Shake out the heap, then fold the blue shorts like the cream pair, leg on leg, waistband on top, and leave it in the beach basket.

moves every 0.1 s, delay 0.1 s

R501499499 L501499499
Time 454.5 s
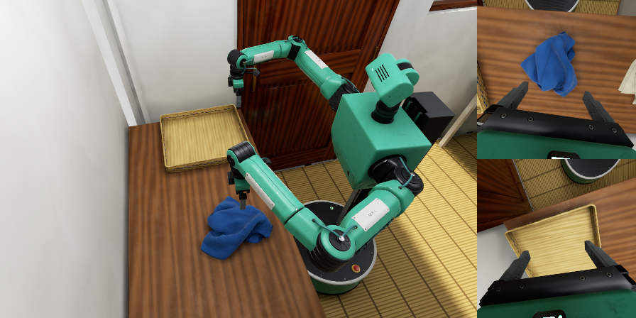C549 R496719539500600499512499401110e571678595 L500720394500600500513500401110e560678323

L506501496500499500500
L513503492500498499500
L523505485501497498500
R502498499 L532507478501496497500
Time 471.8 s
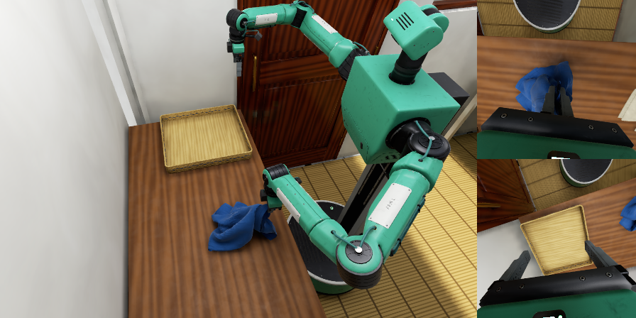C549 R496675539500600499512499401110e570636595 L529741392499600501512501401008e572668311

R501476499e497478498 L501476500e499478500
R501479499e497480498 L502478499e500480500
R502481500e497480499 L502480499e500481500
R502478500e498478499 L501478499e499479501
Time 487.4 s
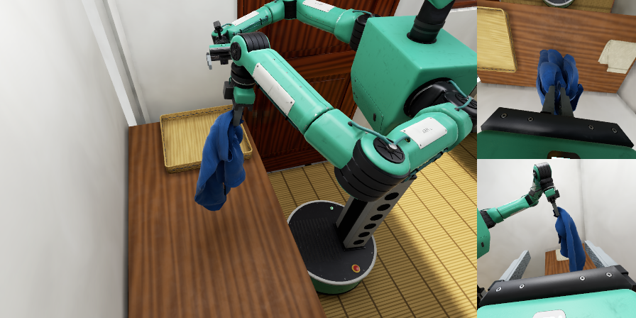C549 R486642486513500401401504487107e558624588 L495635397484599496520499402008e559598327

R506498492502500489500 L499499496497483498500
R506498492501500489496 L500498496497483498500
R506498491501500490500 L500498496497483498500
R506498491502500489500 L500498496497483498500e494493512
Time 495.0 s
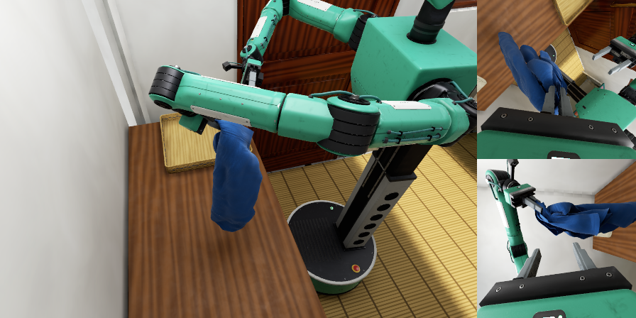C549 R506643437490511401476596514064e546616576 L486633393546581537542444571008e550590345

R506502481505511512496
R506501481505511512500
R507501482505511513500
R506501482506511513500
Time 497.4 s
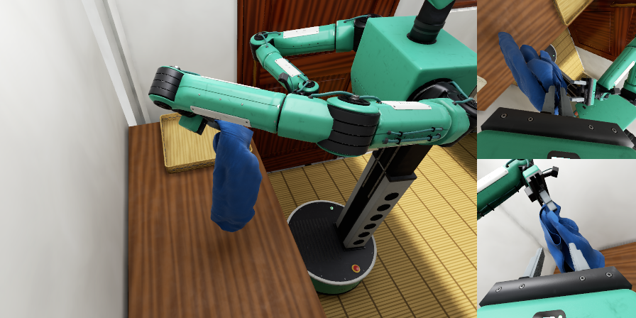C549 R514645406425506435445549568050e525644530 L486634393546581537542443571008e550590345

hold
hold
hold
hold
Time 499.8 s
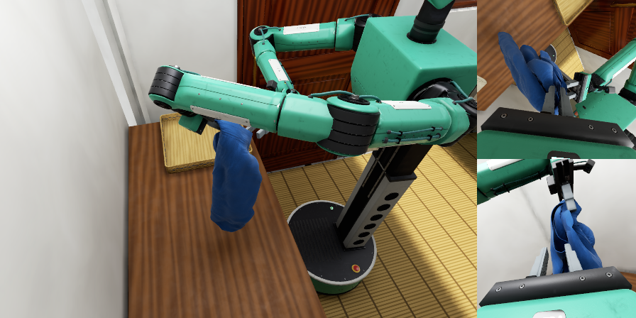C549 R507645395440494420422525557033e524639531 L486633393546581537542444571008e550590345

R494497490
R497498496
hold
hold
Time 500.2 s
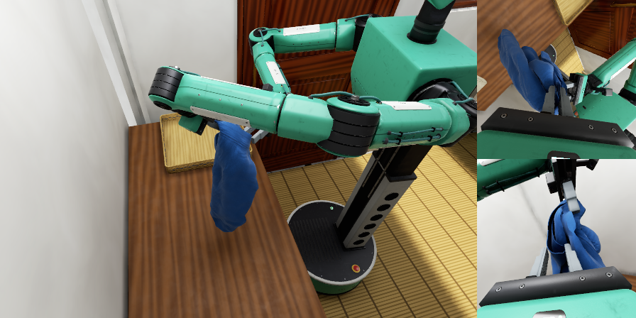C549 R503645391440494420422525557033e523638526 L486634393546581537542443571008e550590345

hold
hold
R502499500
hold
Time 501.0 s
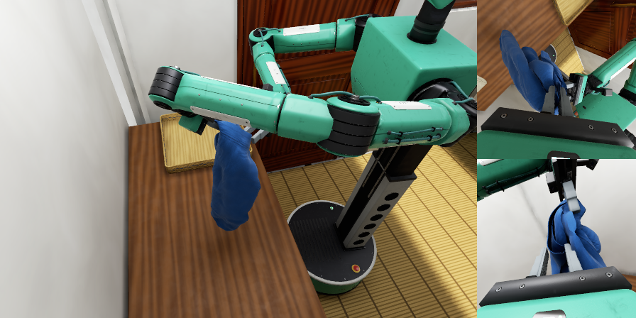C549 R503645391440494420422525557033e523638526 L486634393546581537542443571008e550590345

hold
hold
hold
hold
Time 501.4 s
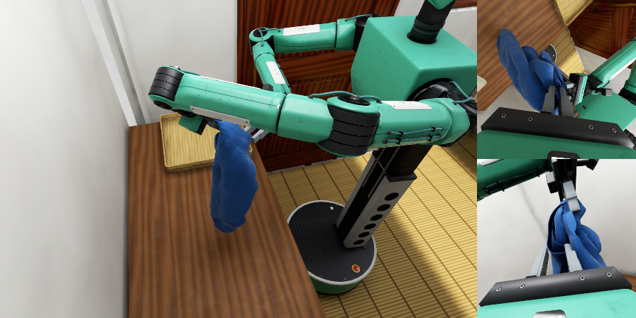C549 R503645391440494420422526557033e523638526 L486634393546581537542443571008e550590345

hold
hold
hold
hold
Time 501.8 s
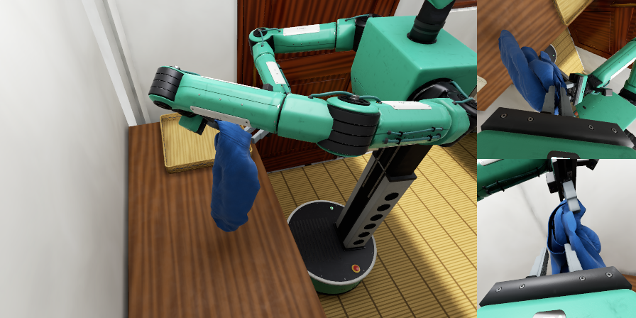C549 R503645391440494420422526557033e523638526 L486634393546581537542443571008e550590345

hold
hold
hold
hold
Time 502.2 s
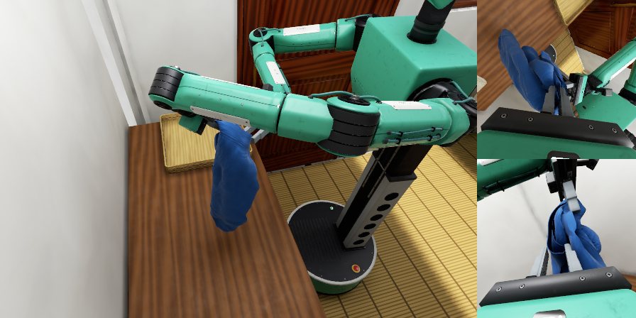C549 R503645391440494420422526557033e523638526 L486634393546581537542443571008e550590345

hold
hold
hold
hold
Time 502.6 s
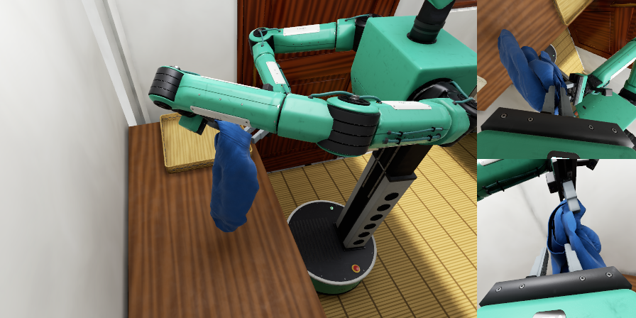C549 R503645391440494420422526557033e523638526 L486634393546581537542443571008e550590345

hold
hold
hold
hold
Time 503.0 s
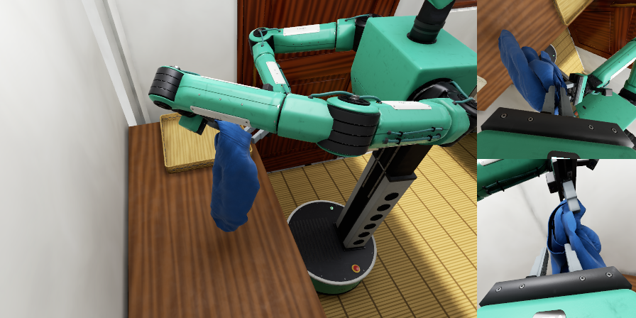C549 R503645391440494420422526557033e523638526 L486634393546581537542443571008e550590345

hold
hold
hold
hold
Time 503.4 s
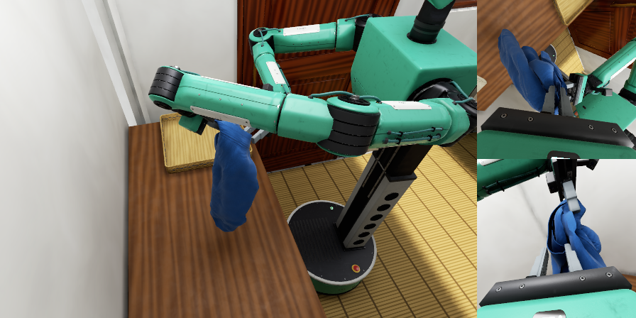C549 R503645391440494420422526557033e523638526 L486634393546581537542443571008e550590345

hold
hold
hold
R501499503500500500503
R500500505500500500512
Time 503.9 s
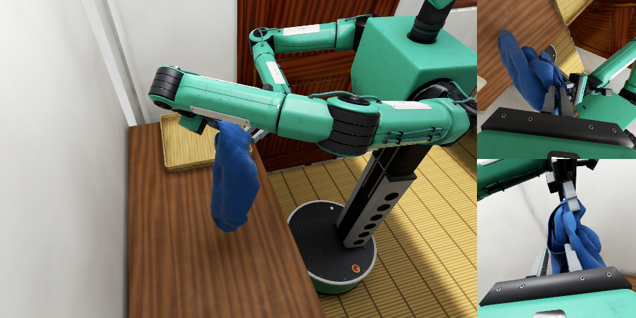C549 R503645391440494420422526557033e523638527 L486634393546581537542443571008e550590345

R499500506
R498501505500500500504
R498500503
R498500500
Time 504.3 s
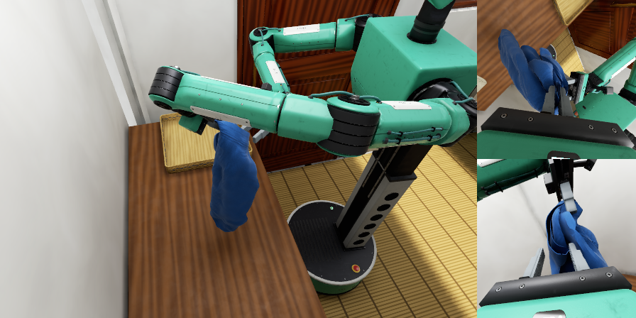C549 R502645392440494420422526557049e524639528 L486634393546581537542443571008e550590345

R498499498
R499499498
R500498499
hold
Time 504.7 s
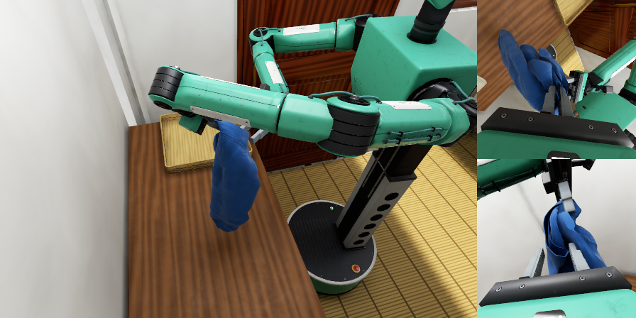C549 R501646391440494420422526557049e524639528 L486634393546581537542443571008e550590345

R501499501
hold
hold
hold
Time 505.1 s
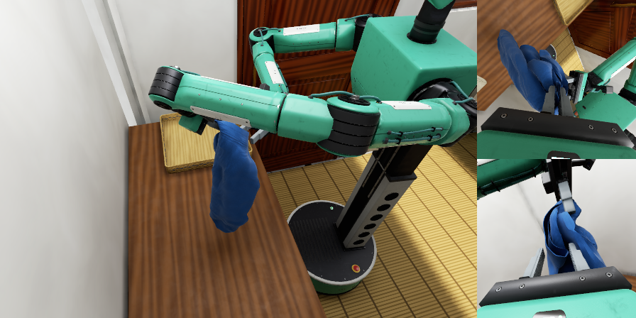C549 R501646391440494420422526557049e524639528 L486634393546581537542443571008e550590345

hold
hold
hold
hold
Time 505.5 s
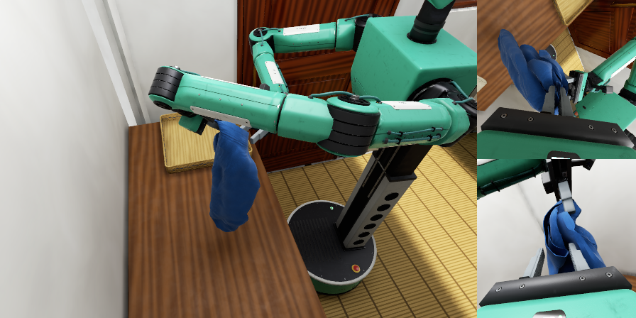C549 R501646391440494420422526557049e524639528 L486634393546581537542443571008e550590345

hold
hold
hold
hold
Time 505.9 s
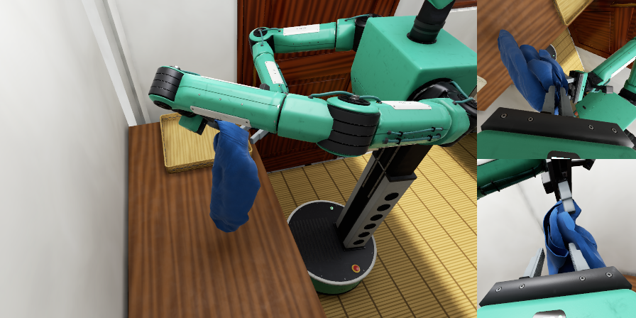C549 R501646391440494420422526557049e524639528 L486634393546581537542443571008e550590345

hold
hold
hold
hold
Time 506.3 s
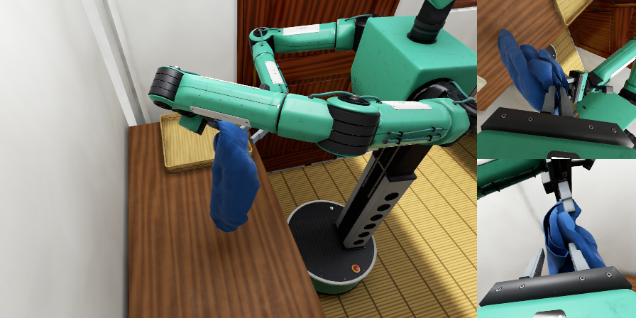C549 R501646391440494420422526557049e524639528 L486634393546581537542443571008e550590345

hold
hold
hold
R502498500500500500487
R503498500500500500473
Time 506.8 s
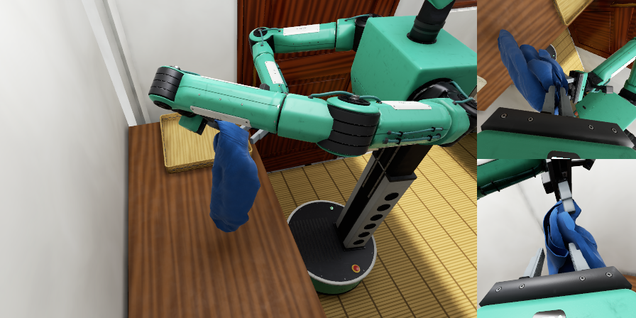C549 R501645391440494420422526557039e524639527 L486634393546581537542443571008e550590345

R504498499
R504498499500500500490
R504498499500500500490
R503498500500500500497
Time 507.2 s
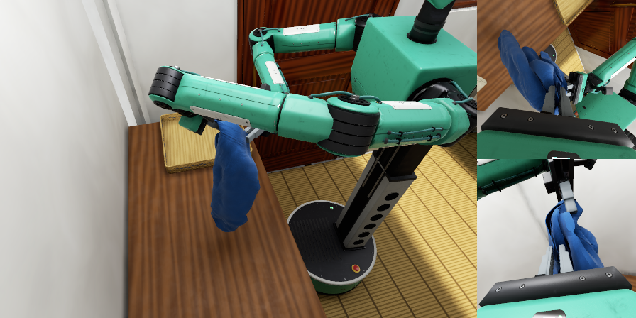C549 R502645391440494420422526557012e523638527 L486634393546581537542443571008e550590345

R503499500
hold
R502499501500500501495
R501499501
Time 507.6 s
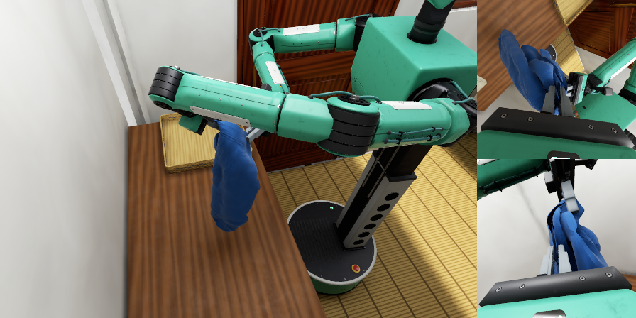C549 R502645391440494420422525557004e523638526 L486634393546581537542443571008e550590345

hold
hold
hold
hold
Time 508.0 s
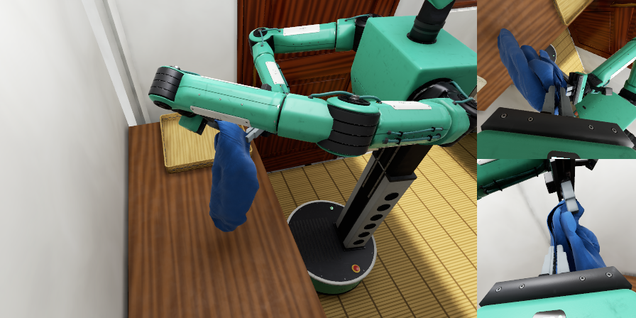C549 R502645391440494420422525557004e523639526 L486634393546581537542443571008e550590345

hold
hold
hold
hold
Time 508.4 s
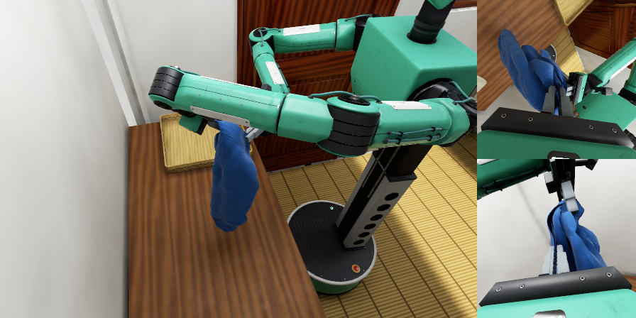C549 R502645391440494420422525557004e523639526 L486634393546581537542443571008e550590345

hold
hold
hold
hold
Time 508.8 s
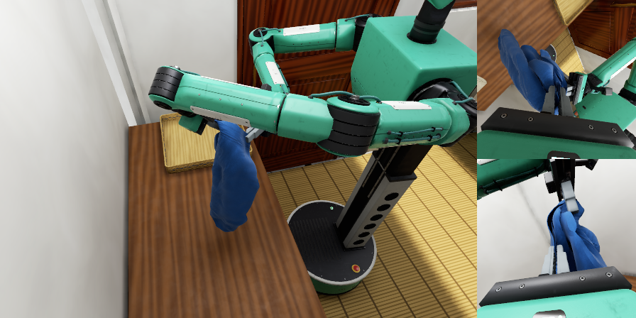C549 R502645391440494420422525557004e523639526 L486634393546581537542443571008e550590345

hold
hold
hold
hold
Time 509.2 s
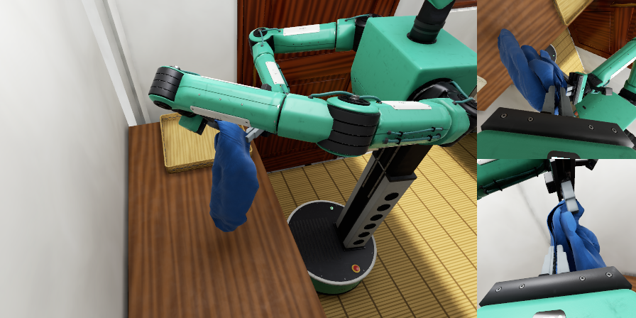C549 R502645391440494420422525557004e523639526 L486634393546581537542443571008e550590345

hold
hold
hold
hold
hold
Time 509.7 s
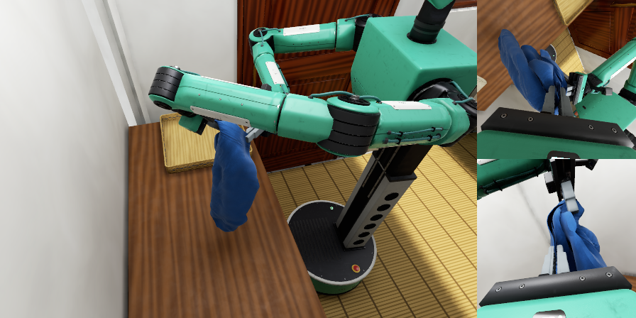C549 R502645391440494420422525557004e523639526 L486634393546581537542443571008e550590345

hold
L502499501500500500540
L502499501500500500540
L502499501500500500540
L502499501500500500530
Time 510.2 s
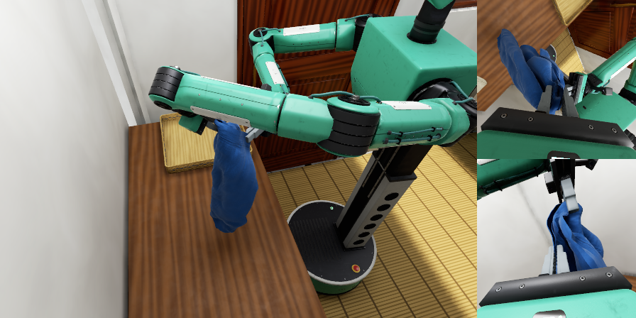C549 R502645391440494420422525557004e523639526 L486634393546581537543443571030e550590345

R502498501499500500500
hold
hold
hold
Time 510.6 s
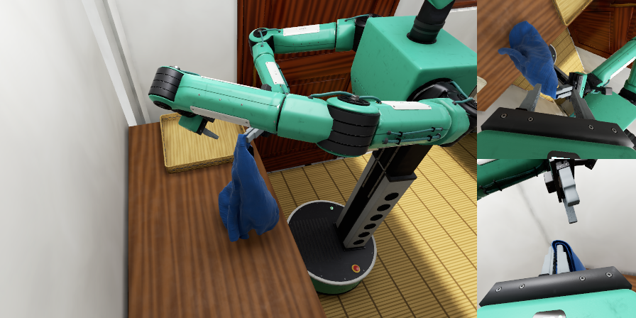C549 R502645391440494420422526557004e523639527 L486634393546581537543443571060e550590345

hold
hold
hold
hold
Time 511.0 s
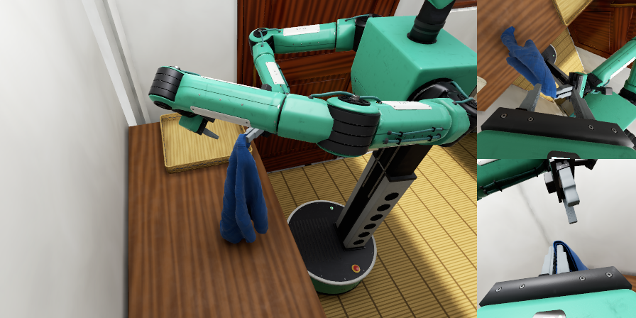C549 R502645391440494420422526557004e523639526 L486634393546581537543443571060e550590345

L502498503
hold
hold
hold
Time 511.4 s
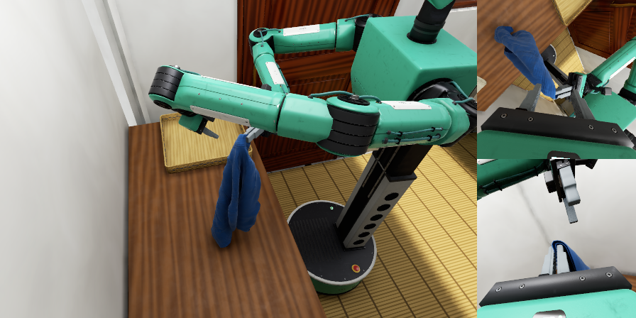C549 R502645391440494420422526557004e523639527 L486633394546581537543443571060e550590345

hold
R501494505 L496490494
R500490509 L491481489
R500489510 L492480489
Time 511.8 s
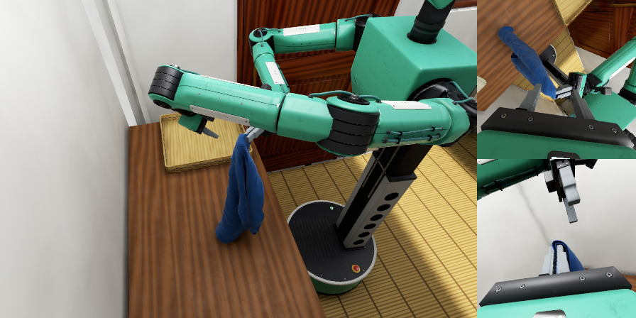C549 R502645391440494420422526557004e523639527 L485632393546581537543443571060e550590346

R500491509 L497486492
R501491508 L498490492e495498515
R501492506 L498491492e495495518
R501492506500499500500 L499493493500500499500e495490523
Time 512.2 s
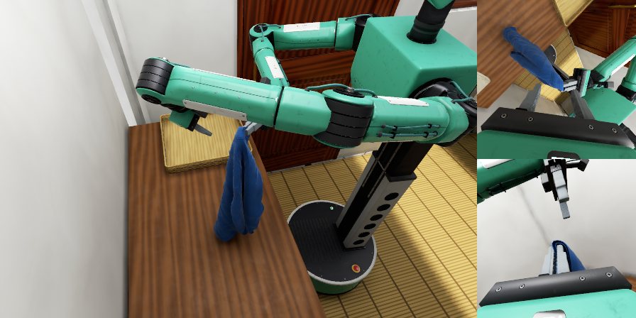C549 R502641395440494420422526557004e524635531 L481626388546581537542443571060e549587351

R501492507 L499492493e496485530
R501490509502498501500 L498491489502500504500e501482521
R501487512505496501500 L500493483507500509500e508488493
R500484514508494501500 L504499476510501512500e515497467
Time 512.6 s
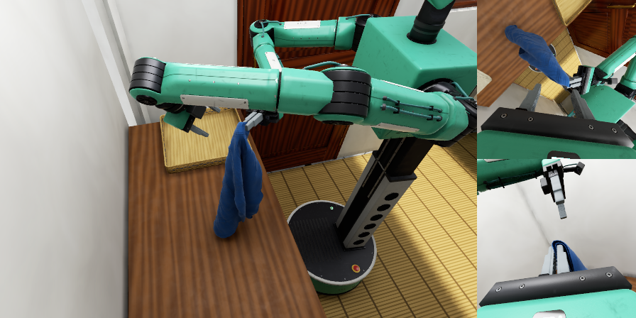C549 R501639397441495419421525556004e524632534 L480623385545580538543443570060e549581357

R501483513510493501500 L506504472512501513500e516506456
R500484512510493501500 L506505471512501513500e517512455
R498484513510492501500 L506505473512501513500e517517456
R498485514510492500500 L506505476512501513500
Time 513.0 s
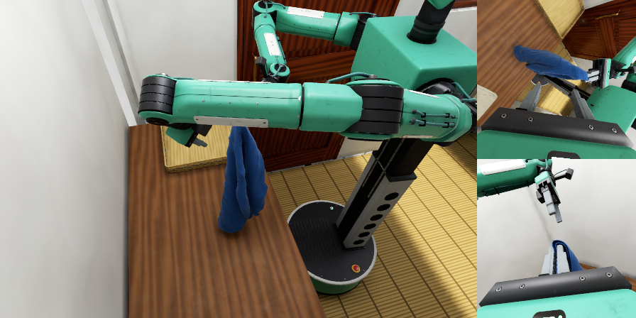C549 R501632403450507414415516550004e527612544 L481624372530580552556441558060e560581335

R498484515510493500500 L506506477512501513500
R498485514509493501500 L507506477512501513500
R499486512509492501500 L507507477512501513500
R499487511510492501500 L507508478512501513500
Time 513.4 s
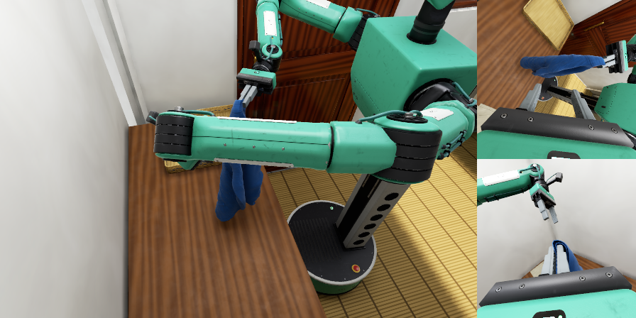C549 R499626409459518411410509543004e533593549 L483627362516574565568444547060e570587320

R499487511510493501500 L507508480512501513500
R499487510510493501500 L507509482512501513500
R500488509510493501500 L507509484512502513500
R501488509510493501500 L508509486512502513500
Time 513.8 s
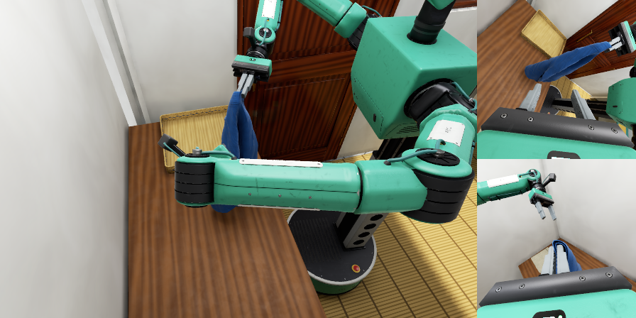C549 R498621413469531410406503534004e541573548 L485631353504564577579451537060e578595309

R501489510510493500500 L509511488512501513500
R501489510510492500500 L509513489512501513500
R500489509510492501500 L510515489513501513500e512522487
R500490509509493501500 L512517489512501513500
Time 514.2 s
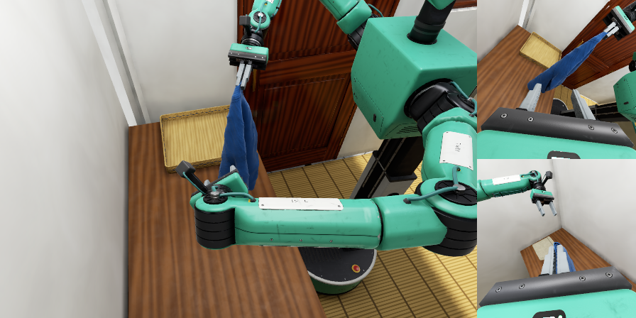C549 R498617416477542412403499525004e548561544 L488636348496551586587460528060e584602303

R501490509509493501500 L513519491512501513500
R501490510510493501500 L514521492512501513500
R501490509510493501500 L515523492512502513500
R502490508510493500500 L516525492512502513500
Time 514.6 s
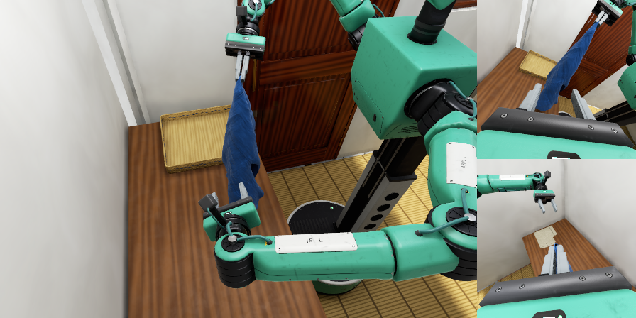C549 R498613419486555418401494513004e557548536 L493645343489532594595474520060e593614296

R502491507509492500500e503492486 L517526493512501513500
R501491507509492501500e499497490 L518527495512501513500
R501492508509492501500e496501492 L518529496512501513500
R501492507509493501500e495502492 L516526497511502512500
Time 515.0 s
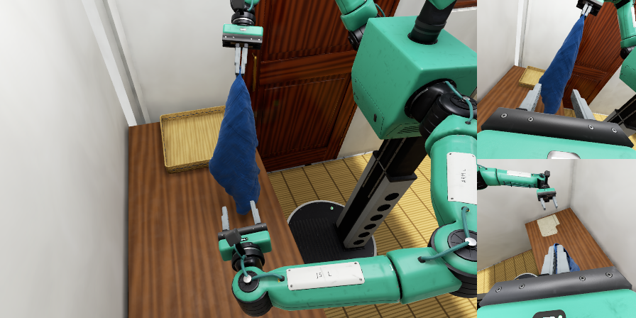C549 R498609421494566425400493501004e558545532 L500657339486513598598490515060e598625294

R501494505507495500500e494503493 L514521498509501509500
R502495504505497500500e495503495 L510513500506501506500
R502497503e496503497 L506506501
Re497502497
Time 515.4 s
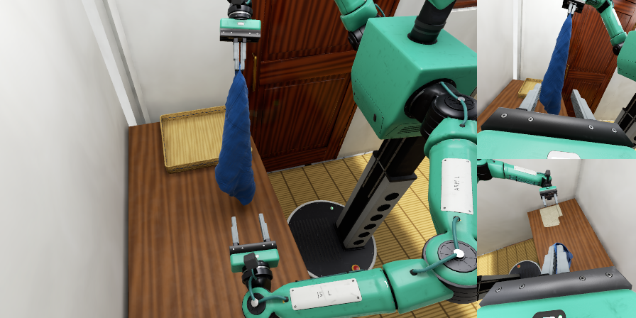C549 R498608423499573432400493494004e558546531 L504665338487500599599500513060e598631294

L501498502500500500500
L501498502
hold
hold
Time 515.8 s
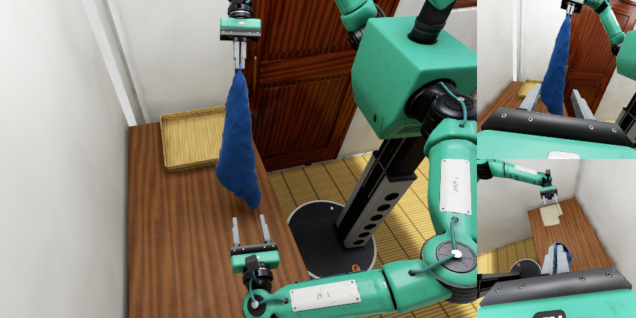C549 R498607423499573432400493494004e558546531 L504665338487499599599500513060e598631294

hold
L501498502
hold
hold
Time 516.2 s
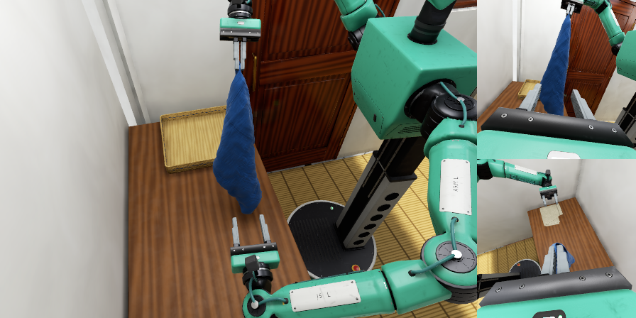C549 R498608423499573432400493494004e558546531 L504665338487499599599500513060e598631294

hold
hold
hold
hold
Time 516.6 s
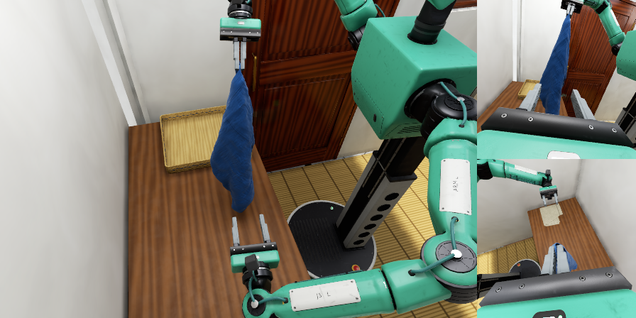C549 R498607423499573432400493494004e558546531 L504665338487499599599500513060e598631294

hold
hold
hold
hold
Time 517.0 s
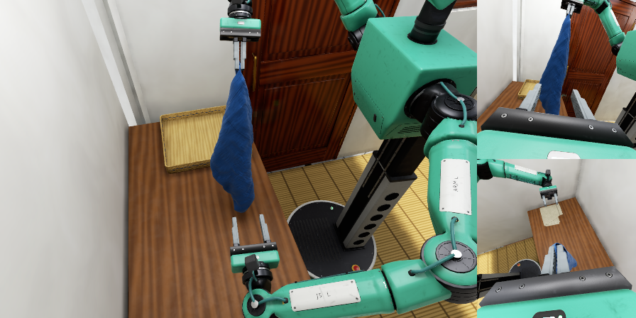C549 R498607423499573432400493494004e558546531 L504665338487499599599500513060e598631294

hold
hold
hold
hold
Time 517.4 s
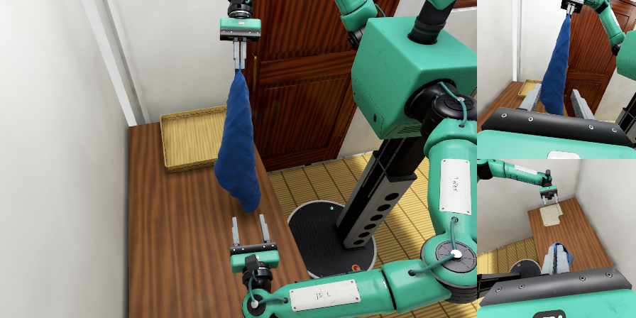C549 R498607423499573432400493494004e558546531 L504665338487499599599500513060e598631294

hold
hold
hold
hold
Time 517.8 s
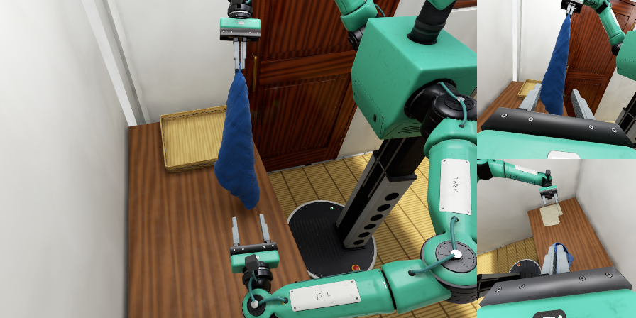C549 R498607423499573432400493494004e558546531 L504665338487499599599500513060e598631294

hold
hold
hold
hold
